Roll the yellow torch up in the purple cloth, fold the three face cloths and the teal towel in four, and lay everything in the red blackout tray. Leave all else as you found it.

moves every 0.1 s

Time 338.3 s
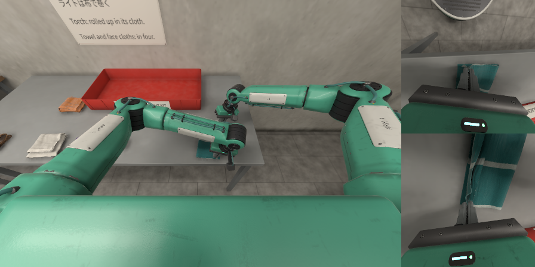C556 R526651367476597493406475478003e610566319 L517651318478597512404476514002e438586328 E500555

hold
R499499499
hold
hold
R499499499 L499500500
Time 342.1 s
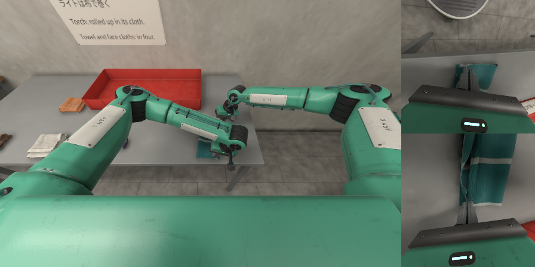C556 R525651367472596493405472490003e611567318 L516652319472595512405471513002e443577331 E500555

R497499499
hold
hold
hold
R499499498500500500540 L499499499500500500540
R499498498500500500540 L499499499500500500540
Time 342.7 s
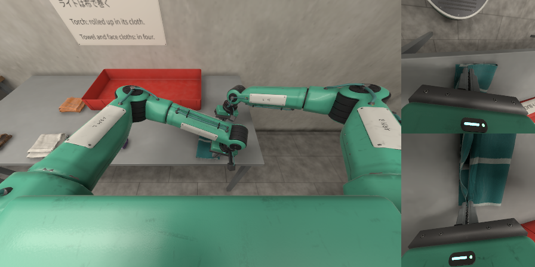C556 R524651367472596493405472490013e611567318 L516652319472595512405471513010e443577331 E500555

R500497499500500500540 L499498499500500500540
R500496500500500500522 L499497499500500500524
R499496499 L499496500
R499496499 L499496500
L499497499
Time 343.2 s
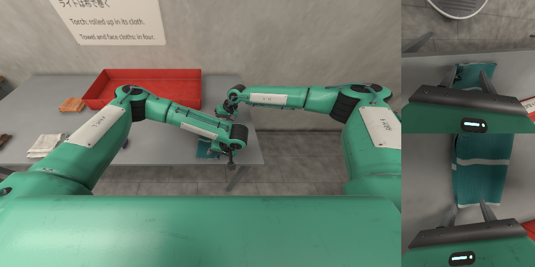C556 R524650367472596493405472490057e611566318 L516651319472595512405470513056e443576331 E500555

hold
hold
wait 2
R499491499500500500495 L499494499500500500495
R498482499500501499500 L499488499
R493477500499505497495 L498483499500500499495
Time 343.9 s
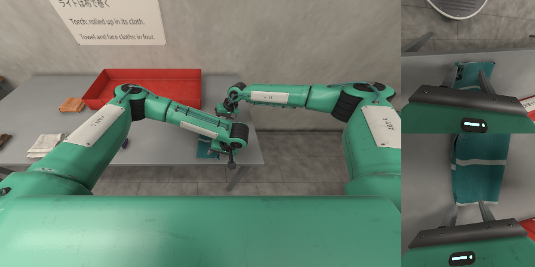C556 R524648367472596493405472490052e611565318 L516649319472595512405470513051e442575331 E500555

R487479501499510495500 L496481500500500498500e492487503
R482485502498513493496 L490483502499500497496
R480492502498515492500e474487514 L484487503499500495500
R480496502498515492500 L481493504499500493500
R480497502498515492500 L480496504498500493500
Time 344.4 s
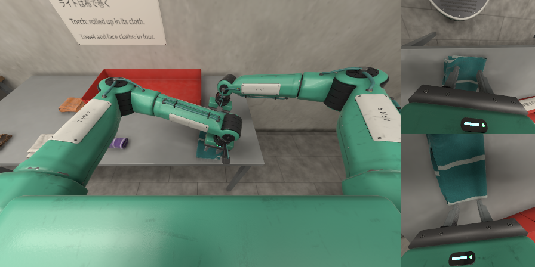C556 R516640368483598495402483514044e602558324 L510641320479597511403478514044e432570332 E500555

R480497501498515492500 L480497503498500493500
R480497501498516491500 L480497503498500493500
R481497501498516491500 L480497504498500492500
R481497501498515492500 L480498504498500493500
R482497501499514493500 L481498504499499493500
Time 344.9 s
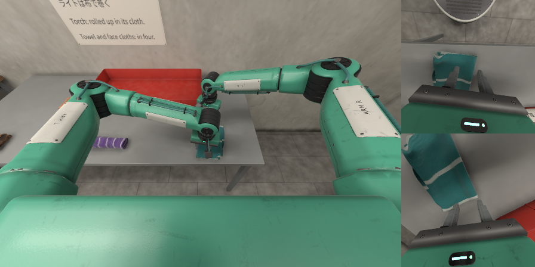C556 R506639369496600494409499541044e586555330 L500640323492599507401491514044e413571329 E500555

R484497501499512494500 L484497503499499494500
R488497500499510495500 L487497502499500495500
R491497500499507496500 L491498501499500497500
hold
R499499499
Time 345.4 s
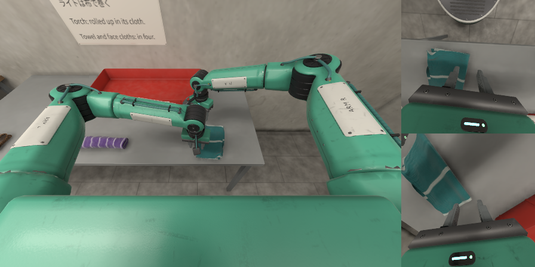C556 R500638370503600492417507555044e577554332 L494639324500600505401499513044e403572326 E500555

hold
hold
hold
hold
R501499499500501500500
R502499499 L501499499
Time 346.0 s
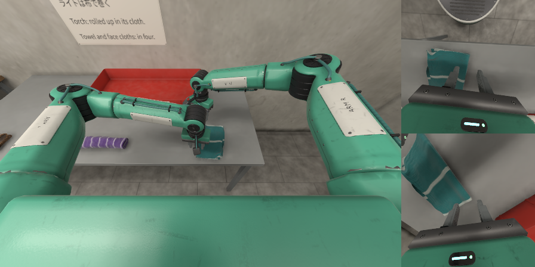C556 R501638370503600492417507555044e577554332 L494639324500600505401499513044e403572326 E500555

hold
hold
hold
R503509501501500500500 L503509495500500499500
R507518502502500501500 L507518490
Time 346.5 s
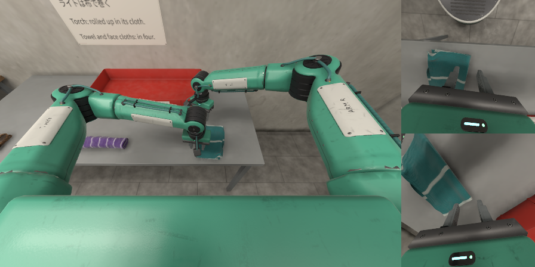C556 R501639370503600493417507556044e577555332 L495640324500600505401500513044e403573326 E500555

R508524502503500501500 L508523489499500499500e507513500
R507523502 L507523491
R504524501 L504524494500500499500
R501522500501500501500 L501523496
R500516499 L500516498
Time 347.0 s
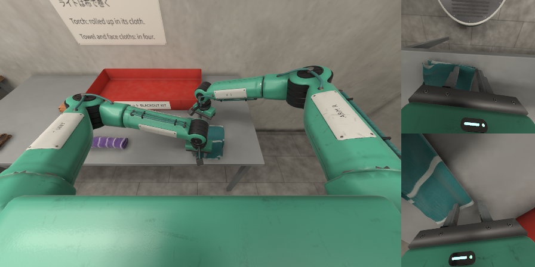C556 R504653371502600495417504556044e578562331 L498654320502600504401501513044e406580325 E500555

R501508499 L500509499
R500504499 L500505500
R500504499 L500504499
L500504499
hold
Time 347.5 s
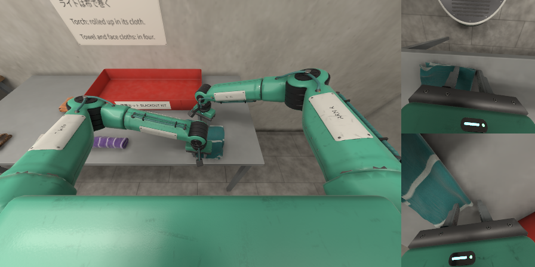C556 R504655372502600496417504556044e578564331 L498656320502600505401502513043e406582325 E500555

hold
R500502499500500500497 L500503499500500500497
R500502499500500500496
L499503499500500501497
R500502499500499500497
L498502499500500502497
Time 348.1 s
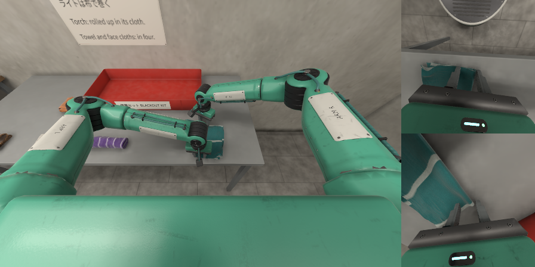C556 R504655372503600495417505556038e577564332 L498656320503600505401503514038e406582325 E500555

R500502499501500501497
L498503500500500501497
R500502499500500501497
R499502499500500500500 L498503499500500501497
R499502500500500500497
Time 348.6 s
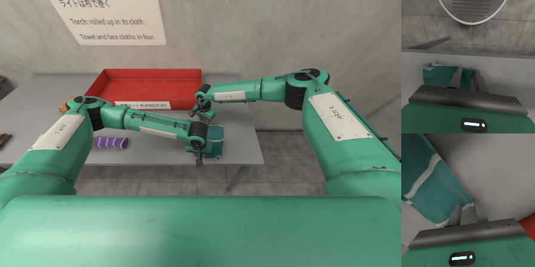C556 R504655372502600495417504556032e577564332 L498656320503600505401502514030e406582325 E500555

L499503499500500501497
R500502499501500501497
L498503500499500501497
R500502499500500500497
L498503499500500501497
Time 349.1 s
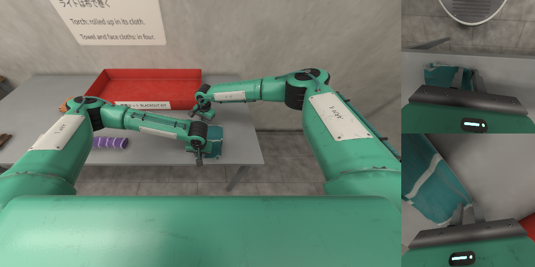C556 R504655372502600496417504556024e577563332 L498656321503600504401503514025e405582325 E500555

R500502500500500500497
L498503499500500501497
R500502500501500501497
L498503499500500501497
R500502499500500500497
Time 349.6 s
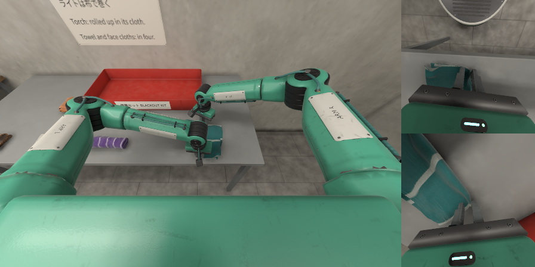C556 R504655372502600496417504555019e577564332 L498655320503600505401503514017e405582325 E500555

R500503499500500500500 L498503499499500501497
R500503500500500500497
L499503499500500501497
R500503500501500501497
L498503499500500501497
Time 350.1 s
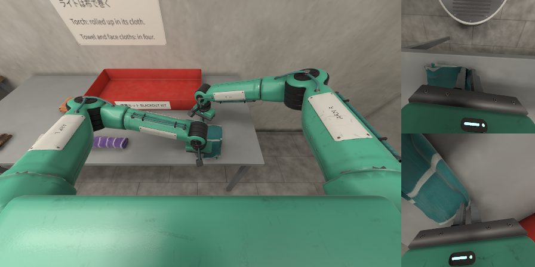C556 R504655372502600495417505555013e577564332 L498656321503600505401502514013e406582325 E500555

hold
R500503500500500500497
L499503499
hold
hold
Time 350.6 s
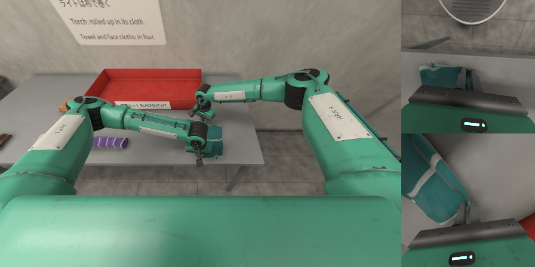C556 R504655372502600495417505555010e577564332 L498655321503600505401502514011e406582325 E500555

R500502500501500500497 L499502499499500501497
hold
R500502499501500500497 L499502499500500501497
hold
hold
hold
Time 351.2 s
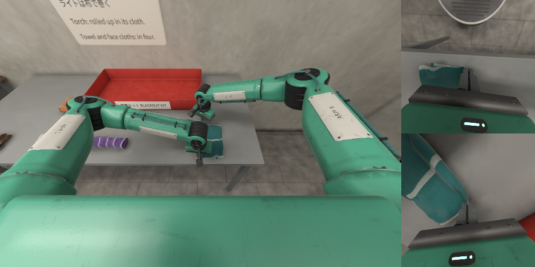C556 R504655371502600496417504555003e577563332 L498655321502600505401501513003e406582325 E500555

L500502498499500500497
R501502500500500500504
hold
L500502498500500500504
hold
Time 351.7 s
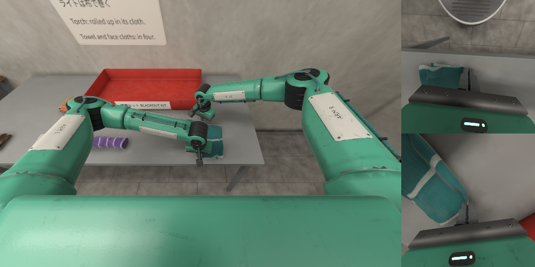C556 R504655372502600495417505555004e577563331 L498655321503600505401502513002e406582325 E500555

hold
hold
R502495499501499501500e500495501 L501496498499501501500
R503489499501498501500 L502489498
R504484499500497501500 L504484498500500501500
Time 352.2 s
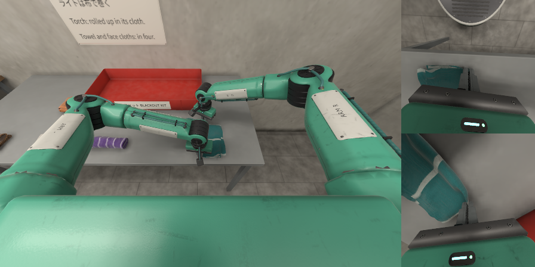C556 R504653371502600496416503554003e578561331 L498654320502600504401501514002e406581325 E500555

R503483498500497501500 L504483498500500501500
R503482499500497502500 L504483498500500501500e506487505
R503484499500497501500 L503484499500500501500e505489504
R502490499 L501490499
R500496499500499500500
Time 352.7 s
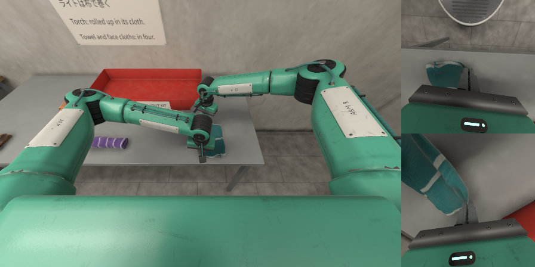C556 R506646371500600496413502550003e582557331 L499646320500600504401500514002e408576327 E500555

hold
R500499499
hold
L501499499
R502496499500499500500 L502496499
R503492499500498500500 L503492499
R505488499500497501500 L505488499
